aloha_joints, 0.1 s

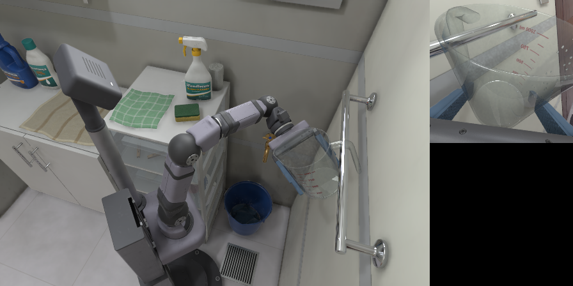R joints -8 8 88 106 -92 125, 455 -210 1281, 6 -96 -27, -89 6 -45, 120. Torso joints 748. Camera 4 -448 1950, 28 57 -77, 89 -45 -1
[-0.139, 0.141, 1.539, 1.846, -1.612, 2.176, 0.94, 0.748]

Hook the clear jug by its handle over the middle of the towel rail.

[-0.132, 0.158, 1.563, 1.829, -1.600, 2.236, 0.86, 0.748]
